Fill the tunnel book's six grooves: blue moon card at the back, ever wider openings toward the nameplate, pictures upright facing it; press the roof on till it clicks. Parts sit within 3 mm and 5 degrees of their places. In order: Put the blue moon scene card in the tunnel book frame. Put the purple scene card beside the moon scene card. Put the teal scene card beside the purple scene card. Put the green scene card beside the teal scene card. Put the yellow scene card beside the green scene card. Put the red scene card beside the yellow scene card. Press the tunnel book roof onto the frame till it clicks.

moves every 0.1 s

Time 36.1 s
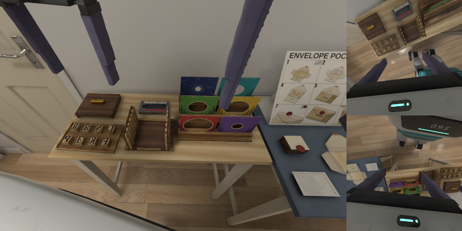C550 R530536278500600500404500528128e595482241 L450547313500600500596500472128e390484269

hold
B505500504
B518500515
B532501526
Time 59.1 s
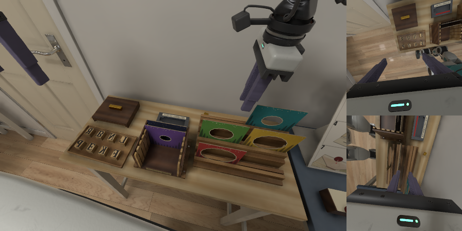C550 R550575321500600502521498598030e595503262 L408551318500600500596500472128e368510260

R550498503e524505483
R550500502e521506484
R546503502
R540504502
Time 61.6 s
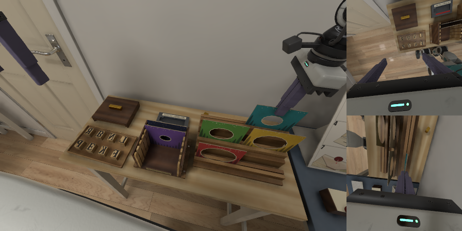C550 R577586323501600502522498598001e610512254 L408551318500600500596500472128e368510260

hold
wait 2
R500491500
R499481500
R494472499e494485498
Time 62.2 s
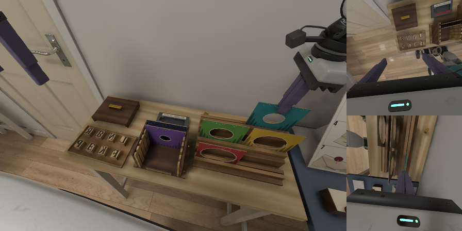C550 R577582323500600502522498598001e609510254 L408551318500600500596500472128e368510260

R487466498
R473466497
R461469496
R454473495
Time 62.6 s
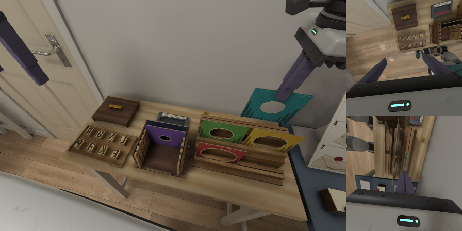C550 R566567321501600502522498598001e603502255 L408551318500600500596500472128e368510260

R452478495499500500500
R450482495e473485512
R449485495e471485512
R448489494e470488512
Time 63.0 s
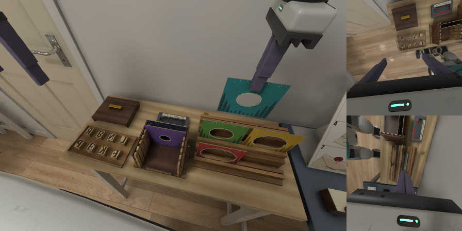C550 R544559319501600502522498598001e591496260 L408551318500600500596500472128e368510260

R447493494e468492513
R447497495e467494513
R447501495499500501500e466496513
R448507495e465499513
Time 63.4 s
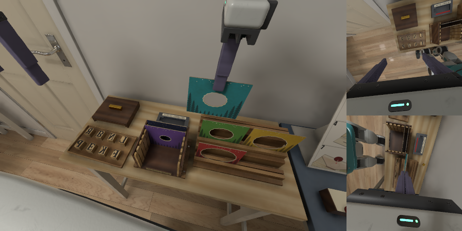C550 R520557316501600501522499598001e576493266 L408551318500600500596500472128e368510260

R449514495e465503512
R451520495
R454526495
R462530496
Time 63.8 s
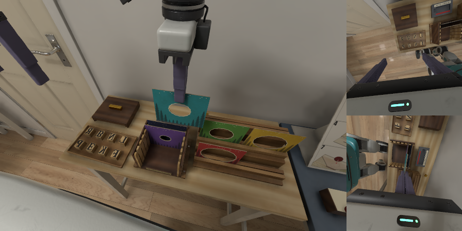C550 R498566314501600500522500598001e560495272 L408551318500600500596500472128e368510260

R470531497
R480524499
R489516499
R496507500
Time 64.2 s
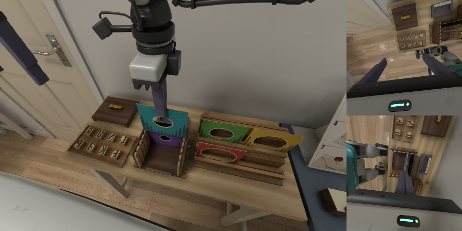C550 R489576313501600500522500598001e553500275 L408551318500600500596500472128e368510260

R499502500
hold
hold
R500504500
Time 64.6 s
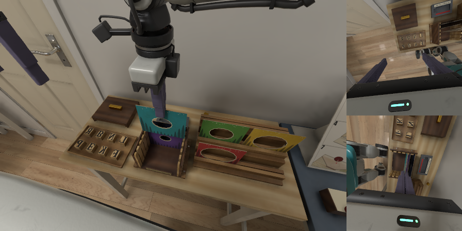C550 R488577313500600501522499598001e553500275 L408551318500600500596500472128e368510260

R499509500
R499514500
R500517500
R501523501
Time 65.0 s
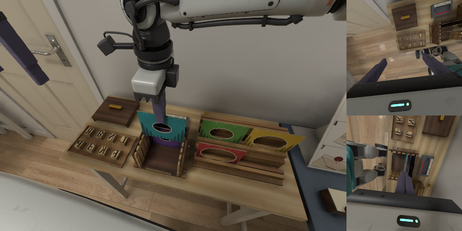C550 R488584313500600501522499598001e552503276 L408551318500600500596500472128e368510260

R500530501
R500535500e498513506
R500536500e498513505
R500531500e498513505
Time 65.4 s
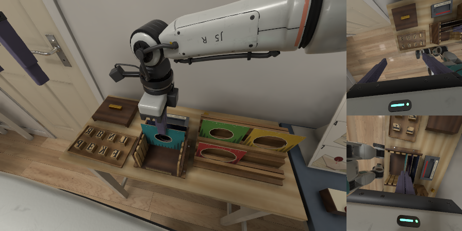C550 R488599313500600500522500598001e552509279 L408551318500600500596500472128e368510260

R500525500e498511504
R500517500500500501500e499507503
R500510500500500501513
R500505500500500500500
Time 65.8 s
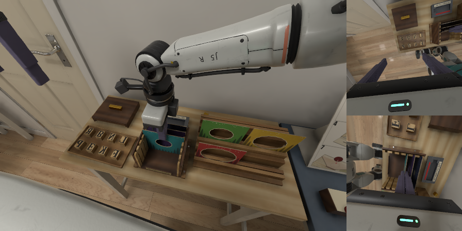C550 R488606313500600500522500598004e551513280 L408551318500600500596500472128e368510260

hold
hold
hold
hold
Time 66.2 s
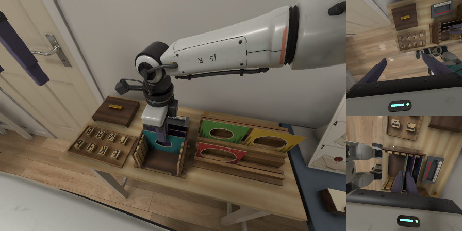C550 R488606313500600500522500598014e551513280 L408551318500600500596500472128e368510260

R500491500
R500481500
R503469500
R509462501500500500504
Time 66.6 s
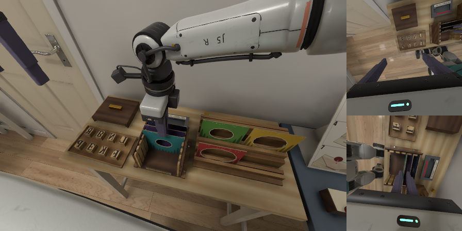C550 R489596313500600501522500598014e552509279 L408551318500600500596500472128e368510260

R524465502
R539473502500500500510
R549482503
R552490503500500500506
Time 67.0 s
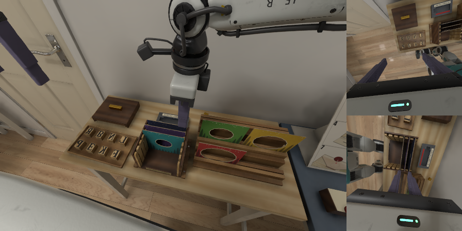C550 R507585314499600501522499598030e567502275 L408551318500600500596500472128e368510260

R553496503500500499500e540494485
R553499503
R550502503500500499500
R544505503
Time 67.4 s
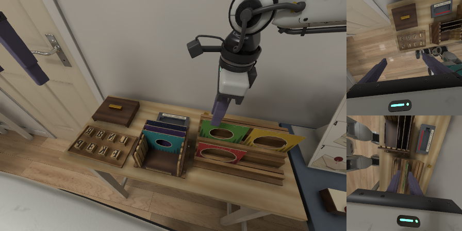C550 R530585316500600502522498598030e584501268 L408551318500600500596500472128e368510260

R532505502
R519504501
R508502500
hold
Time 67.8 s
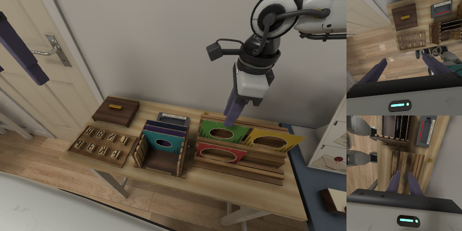C550 R537587316500600502522498598030e591503265 L408551318500600500596500472128e368510260

hold
hold
R500506500
R500512500
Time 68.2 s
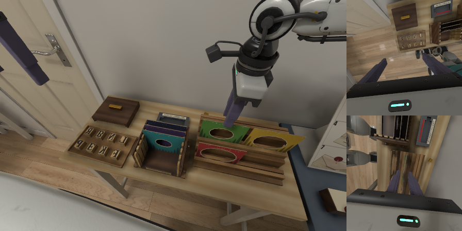C550 R537588316501600502522498598030e591503266 L408551318500600500596500472128e368510260

R500517500
R500518501
R500515500
R500509500
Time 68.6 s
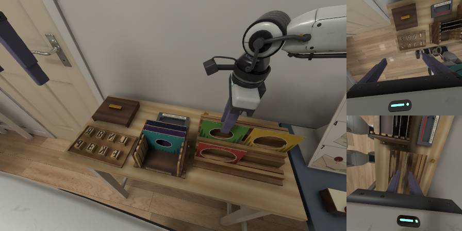C550 R537595316501600502522498598030e591507267 L408551318500600500596500472128e368510260

hold
R500501500
R500500500500500500470
hold
R500500500
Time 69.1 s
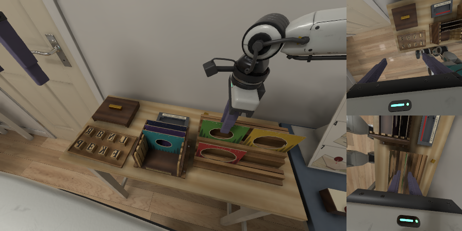C550 R537596316501600502522498598015e591507268 L408551318500600500596500472128e368510260

hold
hold
hold
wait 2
R500493500e499494497
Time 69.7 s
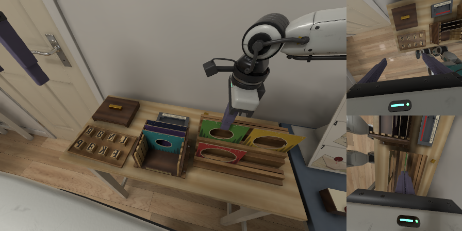C550 R537595316500600502522498598001e591507268 L408551318500600500596500472128e368510260

R500484500e499490495
R500472500e500487493
R498463500e499485492
R490459498e493483494
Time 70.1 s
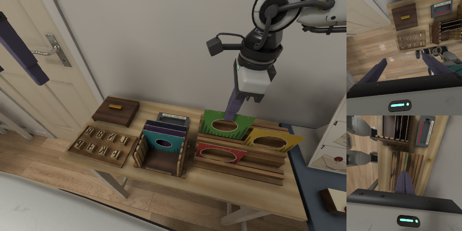C550 R536582316500600502522498598001e590501265 L408551318500600500596500472128e368510260

R481460496e486483497
R471465495e479484501
R463470494e474486504
R459475493499500500500e470488505
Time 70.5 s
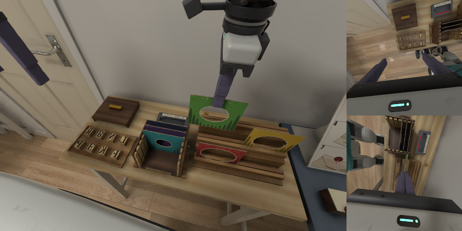C550 R522567314501600502522498598001e582494265 L408551318500600500596500472128e368510260

R456481492e467490506
R454489492e466494507
R453497492e465497508
R454509493e466502509
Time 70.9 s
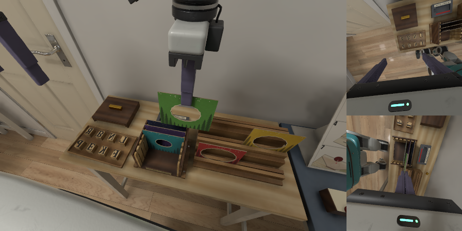C550 R502563310501600501522499598001e566491268 L408551318500600500596500472128e368510260

R458518494500500501500e468506509
R467525495
R475527496
R484522497
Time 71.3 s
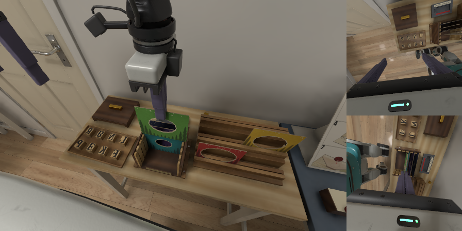C550 R488574307501600500522500598001e554495272 L408551318500600500596500472128e368510260

R492514499
R498507500
hold
R500500500
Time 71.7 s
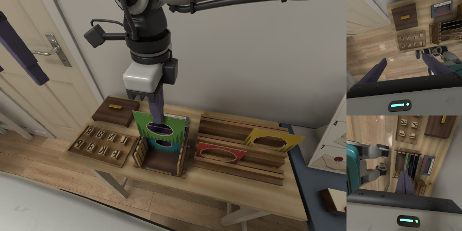C550 R487577307500600501522499598001e553497273 L408551318500600500596500472128e368510260

hold
hold
R500504500
R500509501
R500513501
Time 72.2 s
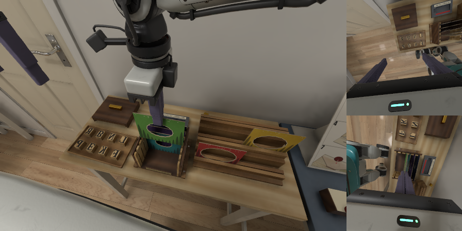C550 R487579308500600501522499598001e553497273 L408551318500600500596500472128e368510260

R500517500
R500523500
R500530501
R500535501
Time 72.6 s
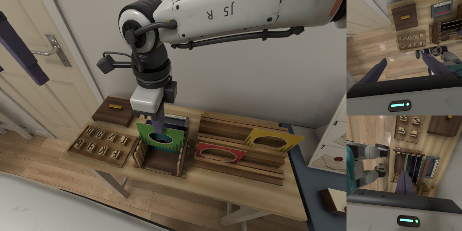C550 R487591308500600500522499598001e552502276 L408551318500600500596500472128e368510260

R500536500
R500531500
R500525500e495509504
R500517500e496505502
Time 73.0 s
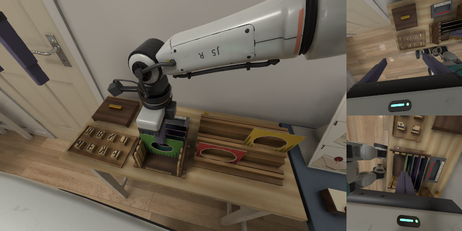C550 R487604308500600500522499598001e550508278 L408551318500600500596500472128e368510260

R500510500500500500513
R500505500
hold
hold
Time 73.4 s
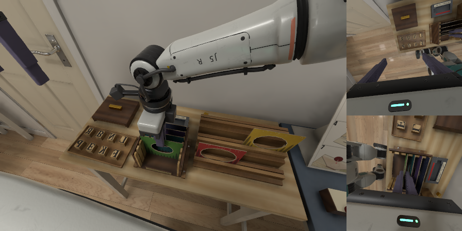C550 R487606308500600500522500598014e550509279 L408551318500600500596500472128e368510260

hold
hold
R500500500
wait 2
R500491500
R501482500
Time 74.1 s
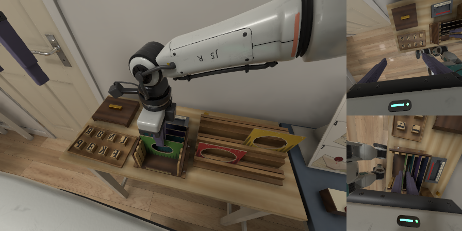C550 R487603308500600501522499598014e550508278 L408551318500600500596500472128e368510260

R508473500
R517468500
R531470500
R543477500500500500505
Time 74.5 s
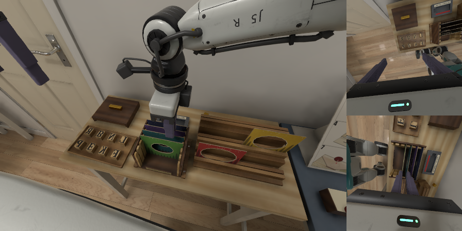C550 R497590308500600501522499598014e559501275 L408551318500600500596500472128e368510260

R550483500e542486485
R552487500500500500508
R552490499
R553493499500500499511
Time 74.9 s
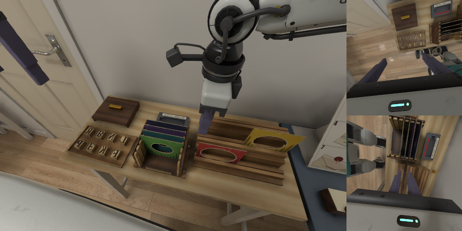C550 R520585308499600502521499598025e579497268 L408551318500600500596500472128e368510260

R553494500
R553496500500500499504e536501479
R554498500e534502477
R554499500e532505477
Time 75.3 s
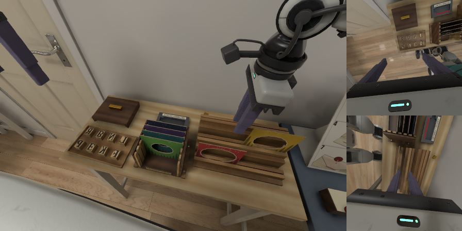C550 R544583308500600502521498598029e596498258 L408551318500600500596500472128e368510260

R553501500e530508477
R553503500e528510477
R549505500e524510479
R544507500
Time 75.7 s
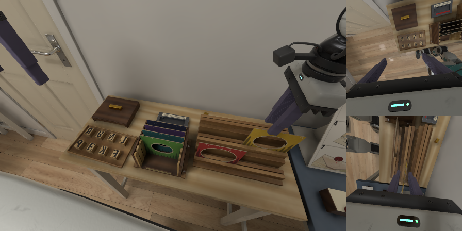C550 R567585308500600502521498598029e609502248 L408551318500600500596500472128e368510260

R531506500
R519505500
R508502500
R502501500
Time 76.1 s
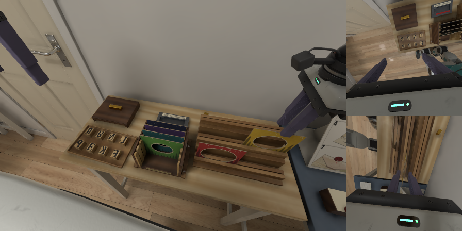C550 R574587308500600502521498598029e613505244 L408551318500600500596500472128e368510260

hold
hold
R500505500
R500511500
R500517500
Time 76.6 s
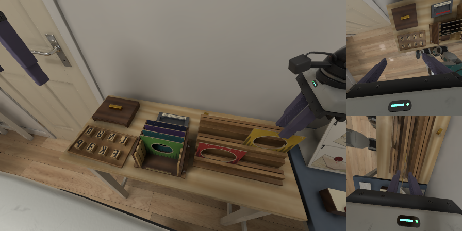C550 R574589308500600502521498598029e613506245 L408551318500600500596500472128e368510260

R500519500
R499515500
R500509500
R500504500
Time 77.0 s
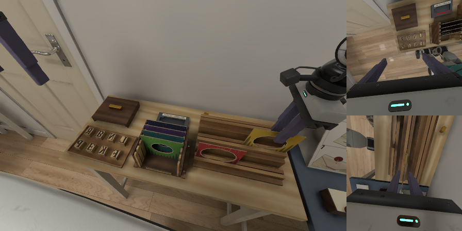C550 R574596308500600502521498598029e614508246 L408551318500600500596500472128e368510260

hold
hold
R500500500500500500471
hold
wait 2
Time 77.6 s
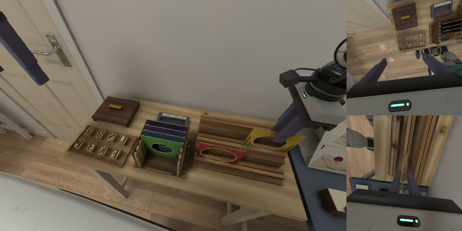C550 R574596308500600502521498598012e614508246 L408551318500600500596500472128e368510260

hold
hold
hold
hold
R500492500
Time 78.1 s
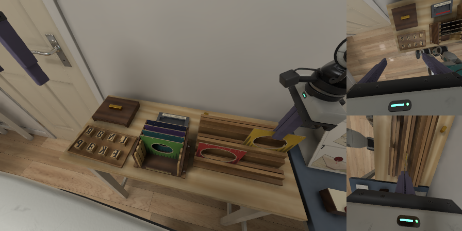C550 R574596308500600502521498598001e614508246 L408551318500600500596500472128e368510260

R499483500e498491496
R495472499e496486495
R488465499e493484497
R475465499e487482503
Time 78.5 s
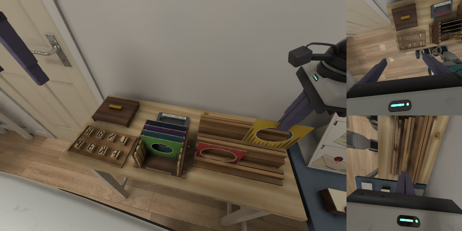C550 R570583308500600502521498598001e612503245 L408551318500600500596500472128e368510260

R463470498
R455476497
R452481497
R451485497
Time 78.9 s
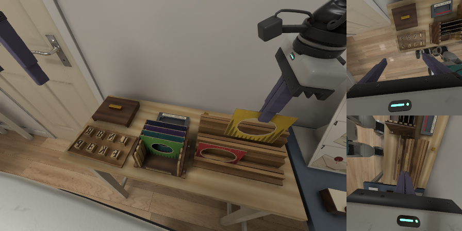C550 R550572306501600502521498598001e603496250 L408551318500600500596500472128e368510260

R450487497499500501500e470485516
R449489497
R449492497
R449494498
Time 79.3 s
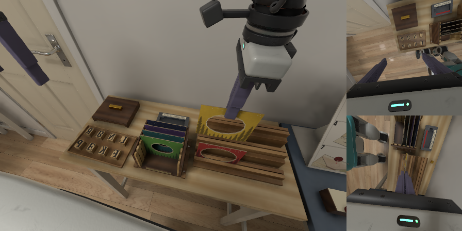C550 R528568305501600501521499598001e588490258 L408551318500600500596500472128e368510260

R449495498
R449497497e461494513
R449500497e459496512
R449504497500500501500e459500512
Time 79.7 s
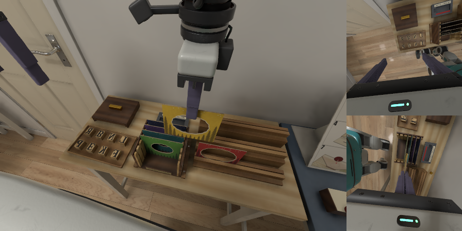C550 R505567303501600501521499598001e570488264 L408551318500600500596500472128e368510260

R450508497
R456514498
R465519498
R479519499
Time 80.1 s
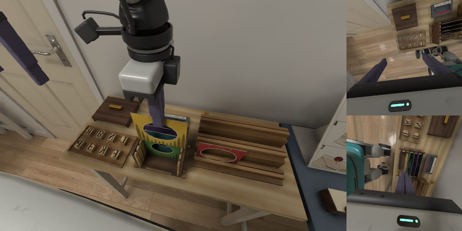C550 R487574302501600500521500598001e554491269 L408551318500600500596500472128e368510260

R492515500
R498507500
R500502500
hold
hold
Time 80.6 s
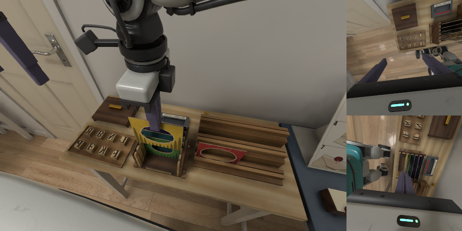C550 R486577302500600501522499598001e552493270 L408551318500600500596500472128e368510260

R500504500
R500509500
R500513500
R500517501
